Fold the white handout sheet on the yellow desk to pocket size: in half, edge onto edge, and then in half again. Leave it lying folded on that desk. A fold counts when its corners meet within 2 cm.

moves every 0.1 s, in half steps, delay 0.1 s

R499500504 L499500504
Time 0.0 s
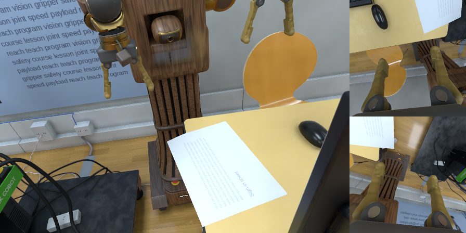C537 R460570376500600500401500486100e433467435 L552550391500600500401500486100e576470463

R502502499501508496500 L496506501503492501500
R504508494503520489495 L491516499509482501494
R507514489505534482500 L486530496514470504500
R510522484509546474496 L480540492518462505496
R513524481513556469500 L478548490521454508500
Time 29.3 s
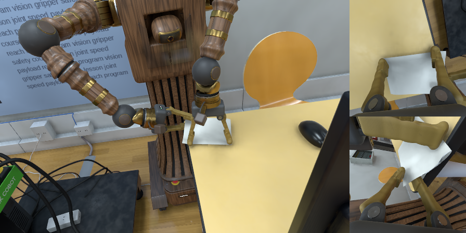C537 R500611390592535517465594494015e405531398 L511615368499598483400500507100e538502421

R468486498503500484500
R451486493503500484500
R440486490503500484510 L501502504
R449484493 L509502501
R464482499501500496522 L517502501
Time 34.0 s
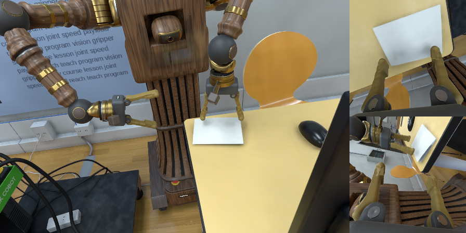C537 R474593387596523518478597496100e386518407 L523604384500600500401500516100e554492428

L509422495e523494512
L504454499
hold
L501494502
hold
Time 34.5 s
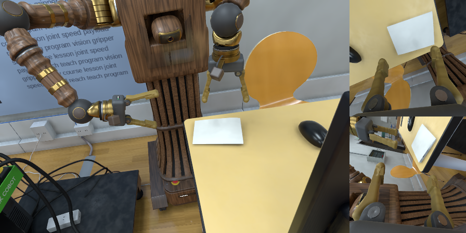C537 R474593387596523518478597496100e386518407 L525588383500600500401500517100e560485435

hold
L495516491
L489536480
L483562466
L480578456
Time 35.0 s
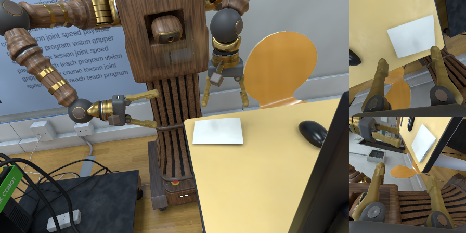C537 R474593387596523518478597496100e386518407 L523594379500600501401500517100e557490430

L480584456
L482578464
L489564478
L493548490e490570468
L497536497e496558476
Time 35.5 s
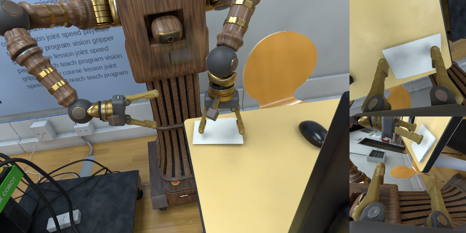C537 R474593387596523517478597496100e386518407 L520610371500600501401500517100e551504421

L498528501e498552480
L499526503e496548482
L499522503
L499514503
L499502503
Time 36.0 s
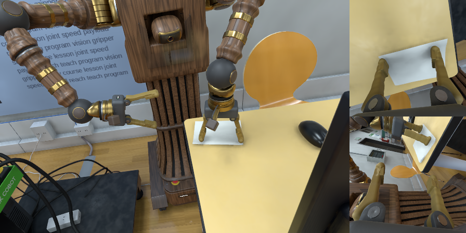C537 R474593387596523518478597496100e386518407 L520616371500600500401500516100e551507420

L499488504
L500472506
L502458514
L504454524
L505466542
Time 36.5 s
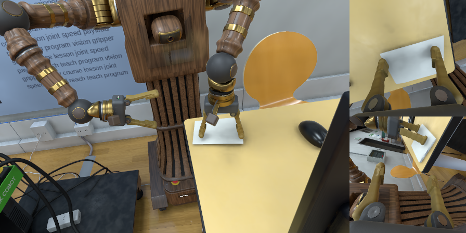C537 R474593387596523518478597496100e386518407 L520611372500600500401500516100e551504421

L507482554
L509492562
L508498558
L505508542e509514495
L503520528e506530486
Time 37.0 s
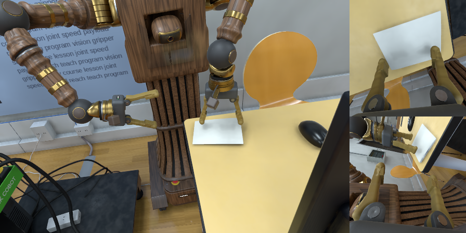C537 R474593387596523518478597496100e386518407 L522608383499600500401499516100e553495426

L503532516e503544478
L501536510e498548475
L500532506e498546475
L499524504e501542479
L499512503e505536484
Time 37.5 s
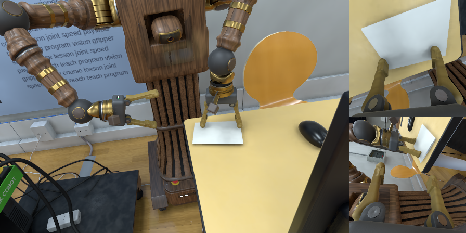C537 R474593387596523518478597496100e386518407 L522615386500600501401500517100e552498424

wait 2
L499502504
hold
L499500504
L499490504
L499476503
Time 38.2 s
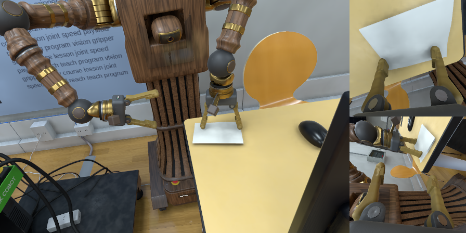C537 R474593387596523518478597496100e386518407 L522616386500600500401500517100e551499424

L500448500
L503424497
L508400493
L510390491e540474525
L510400491e534484521
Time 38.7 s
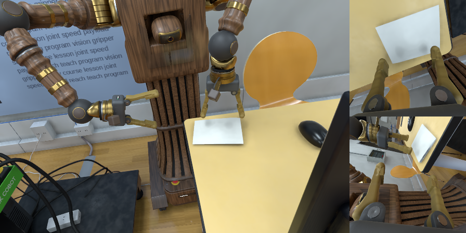C537 R474593387596523518478597496100e386518407 L523601384500600500401500517100e554492429

L508422493e525496511
L506454498e512508498
Le505518488
hold
hold
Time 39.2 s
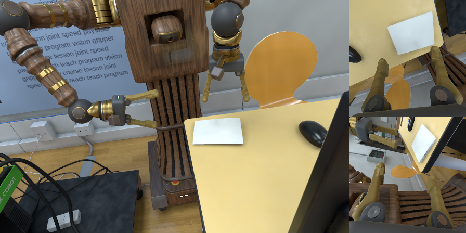C537 R474593387596523518478597496100e386518407 L525588383500600500401500517100e560485435

hold
hold
hold
hold
hold
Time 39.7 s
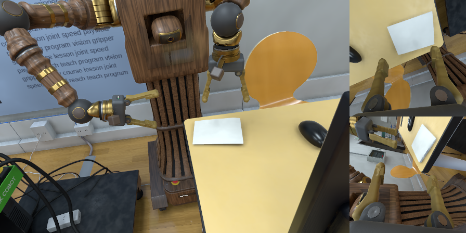C537 R474593387596523518478597496100e386518407 L525588383500600500401500517100e560485435

hold
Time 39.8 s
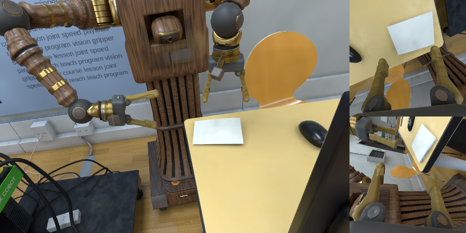C537 R474593387596523518478597496100e386518407 L525588383500600500401500517100e560485435

hold
L499498503
done
